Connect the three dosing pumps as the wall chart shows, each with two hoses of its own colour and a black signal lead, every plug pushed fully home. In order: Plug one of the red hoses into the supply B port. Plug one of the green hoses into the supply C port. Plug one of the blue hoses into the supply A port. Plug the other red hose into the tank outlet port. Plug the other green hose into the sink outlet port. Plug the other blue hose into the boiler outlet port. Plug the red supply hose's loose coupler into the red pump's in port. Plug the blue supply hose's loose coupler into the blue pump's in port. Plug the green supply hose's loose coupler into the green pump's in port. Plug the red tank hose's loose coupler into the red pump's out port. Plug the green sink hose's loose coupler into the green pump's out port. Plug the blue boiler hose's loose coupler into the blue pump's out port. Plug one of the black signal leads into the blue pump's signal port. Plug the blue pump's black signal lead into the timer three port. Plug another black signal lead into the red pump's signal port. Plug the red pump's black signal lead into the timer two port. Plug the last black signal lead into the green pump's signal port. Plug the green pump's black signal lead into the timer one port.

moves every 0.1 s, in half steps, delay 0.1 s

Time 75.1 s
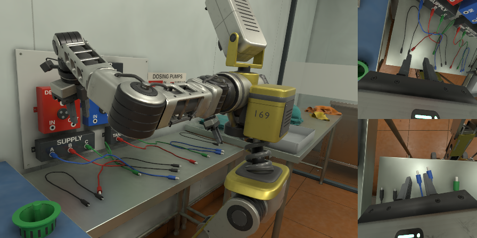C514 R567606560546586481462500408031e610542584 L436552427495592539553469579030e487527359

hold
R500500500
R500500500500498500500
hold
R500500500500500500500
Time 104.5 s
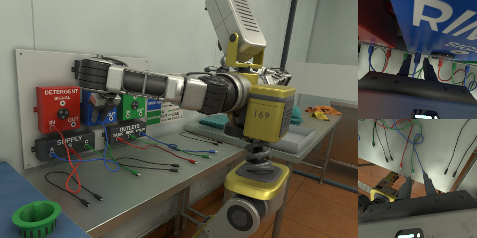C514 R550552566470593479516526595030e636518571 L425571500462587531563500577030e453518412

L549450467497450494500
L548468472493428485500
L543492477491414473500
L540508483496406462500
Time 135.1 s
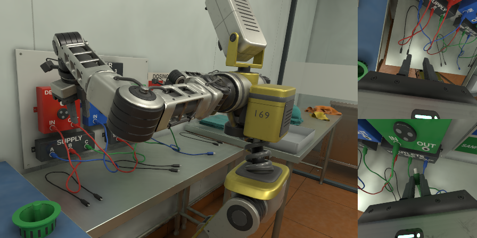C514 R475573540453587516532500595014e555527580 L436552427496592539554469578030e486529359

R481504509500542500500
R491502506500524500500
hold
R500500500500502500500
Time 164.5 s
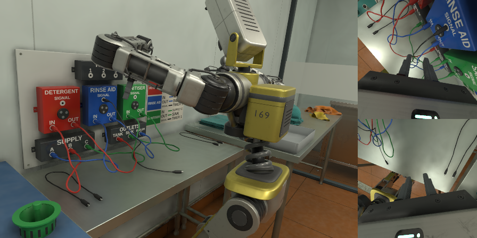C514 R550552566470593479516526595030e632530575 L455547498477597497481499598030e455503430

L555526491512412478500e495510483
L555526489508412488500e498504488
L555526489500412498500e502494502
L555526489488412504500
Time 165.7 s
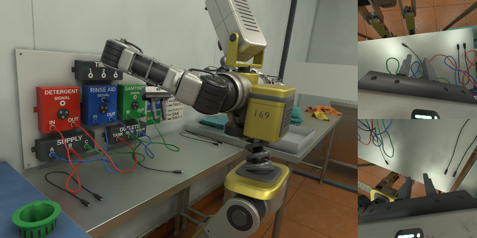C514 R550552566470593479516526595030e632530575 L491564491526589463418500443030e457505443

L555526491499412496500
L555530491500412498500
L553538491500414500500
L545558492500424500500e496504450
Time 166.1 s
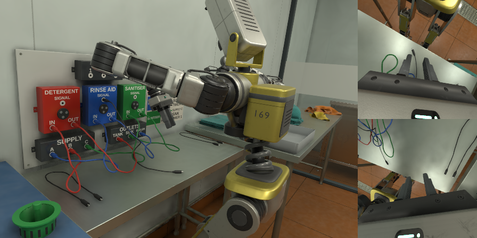C514 R550552566470593479516526595030e632530575 L503571489548587485470500404030e454508430

L536584494502440500500e496516476
L524606496502462500500e492534501
L510618498500482498500e492552526
L502606500
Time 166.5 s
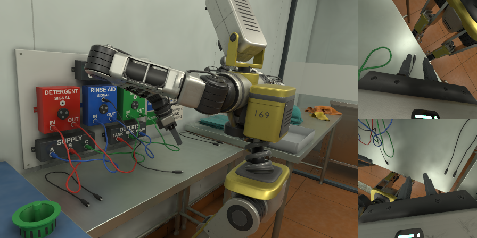C514 R550552566470593479516526595030e632530575 L512591487549587508516500401030e452515426

L498578500
L498546500
L500522500
L500508502
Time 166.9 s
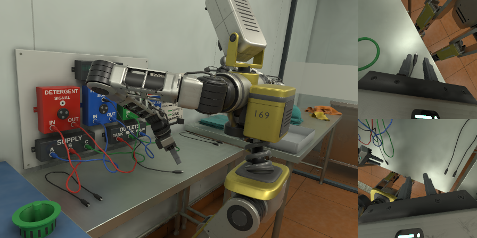C514 R550552566470593479516526595030e632530575 L512606487550586508517500402030e452522430

hold
hold
hold
L498524498500502500500
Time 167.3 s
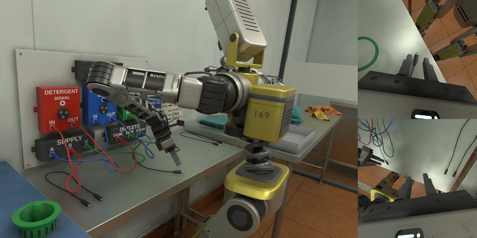C514 R550552566470593479516526595030e632530575 L512607487549586509517500402030e452522430

L496548499
L498550500
L500536502
L500520500
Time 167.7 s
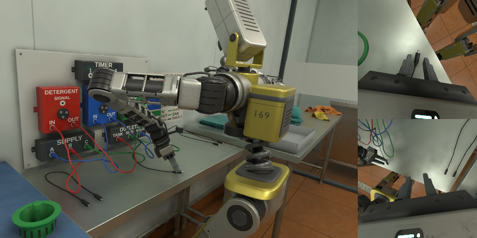C514 R549552566470593479516526595030e632530575 L511615487550586508516500401030e452527432

L498510500500500502470
hold
L500500500
hold
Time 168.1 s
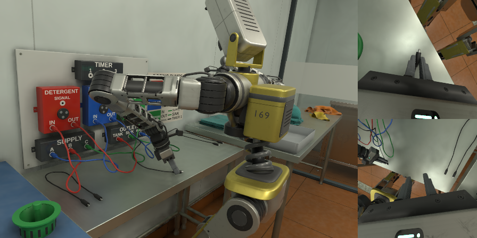C514 R550552566470593479516526595030e632530575 L511618487549587508516500401011e452528433

L500496500
L500478500
L500454500
L500422500
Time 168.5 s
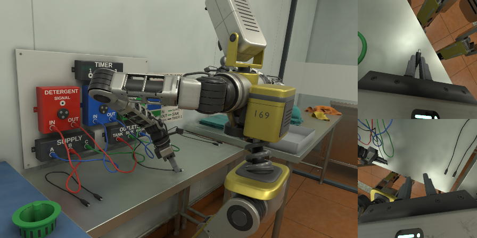C514 R549552566470593479516526595030e632530575 L511613487549587508517500401011e452525432

L500396500
L500376500
L502366498500502498500
L502362498500504498500
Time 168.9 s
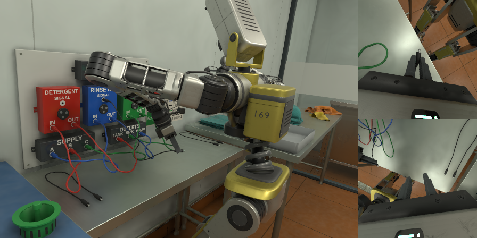C514 R550552566470593479516526595030e632530575 L511591487549587509517500401011e452515426

L499366496500510498500
L492378491500530500500
L485396484500554500500e510468509
L476424480498576498500e506480534
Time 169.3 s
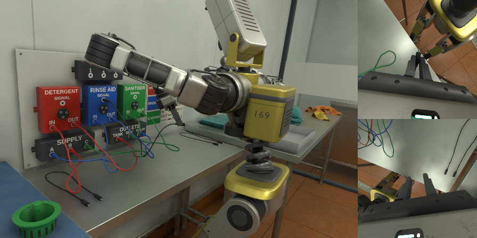C514 R550552566470593479516526595030e632530575 L510563486549587501501501400011e455503419

L466450477498588498500e502494548
L458464477498592500500e503498552
L452468480500594502500e504496546
L447470485507594507500e506492537
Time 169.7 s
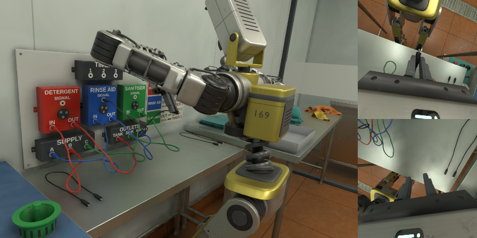C514 R549552566470593479516526595030e632530575 L501551480537587468434500425011e456500430

L441470490516592511500e513474516
L437470496527590514500e516460487
L436470503535588512500e514462463
L437472509539588506500e503486447
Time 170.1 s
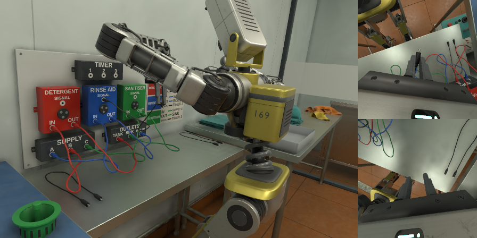C514 R550552566470593479516526595030e632530575 L487545479506595470401501483011e459494428

L438472515538588500500e492512442
L437472521532588495500e488526455
L440470526523588494500e489526473
L443472532512588496500e497506496
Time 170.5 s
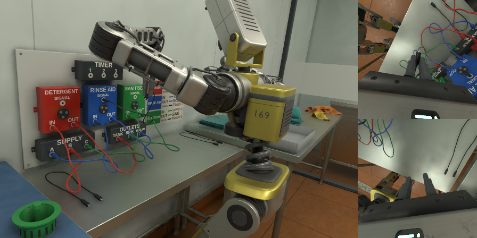C514 R549552566470593479516526595030e632530575 L474538484497600494412500548011e457498418

L445472538500588502500e505484519
L450470541492588512500e515466538
L455470544488588522500e525450542
L461470547487590533500e525456538
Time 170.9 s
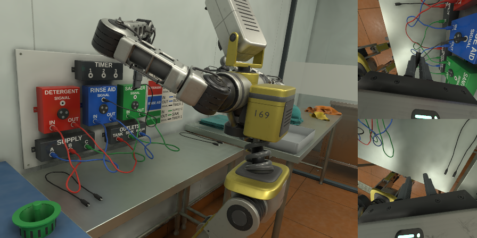C514 R549552566470593479516526595030e632530575 L464533491490599495452500588011e459494423

L466468550492590540500e517474530
L470470554499590541500e508488511
L475472555504590538500e501498494
L475478557507586529500
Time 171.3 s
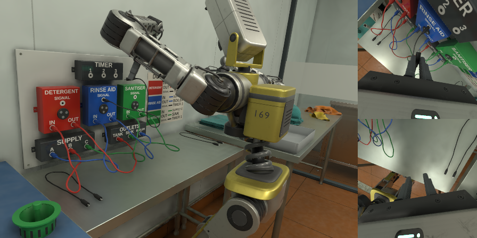C514 R550552566470593479516526595030e632530575 L456525504460591512526499597011e462488428

L471488560507578517500
L468504550504552510500e482534501
L468514536503526504500
L479512522
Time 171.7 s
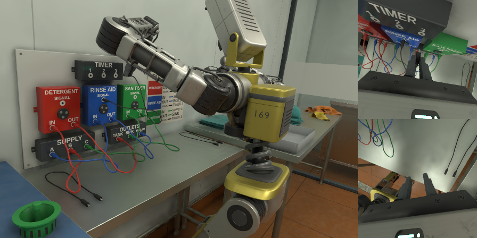C514 R549552566470593479516526595030e632530575 L450525514460587530561500579011e460492427

L491506510500504500500
hold
L500500500
hold
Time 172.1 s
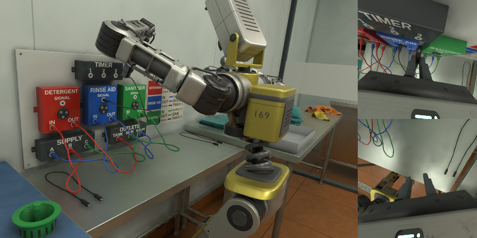C514 R550552566470593479516526595030e632530575 L449526516461587532564500577011e459494429

hold
hold
hold
hold
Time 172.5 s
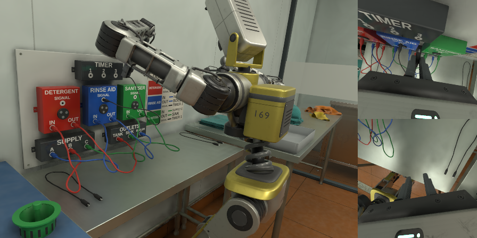C514 R550552566470593479516526595030e632530575 L449526516461587532563500577011e459494429

hold
hold
hold
hold
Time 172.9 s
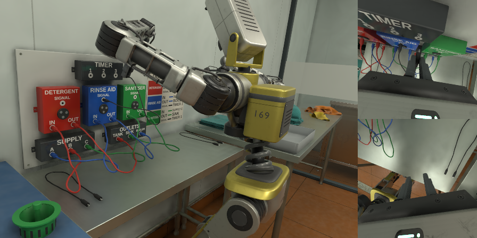C514 R550552566470593479516526595030e632530575 L449526516461587532563500577011e459494429

hold
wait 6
L481504505
L464506512500500502500
L466506514
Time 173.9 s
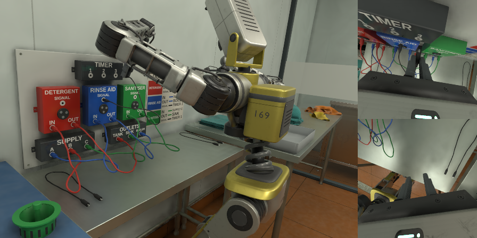C514 R550552566470593479516526595030e632530575 L446527516461587532563500577011e459495429

L478502514
L484500513
L484500513
L480498515
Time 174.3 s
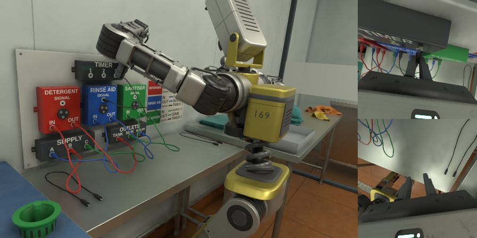C514 R550552566470593479516526595030e632530575 L442527519461586532563500577011e459496431

L477498518
L475498520505500503500
L480500515
L486502511
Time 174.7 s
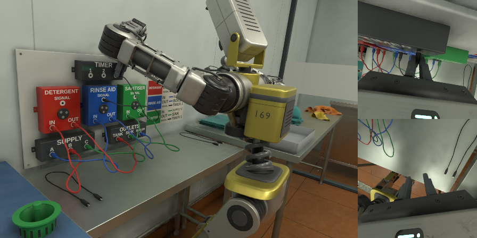C514 R550552565470593480516526595030e632530575 L440527520462588530564500577011e459496434

L493504505
L494504503
hold
hold
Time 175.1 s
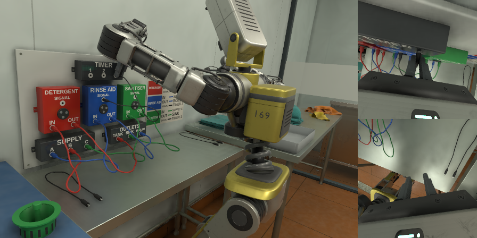C514 R550552566470593479516526595030e632530575 L440527520461586532564500577011e459496433

hold
hold
hold
hold
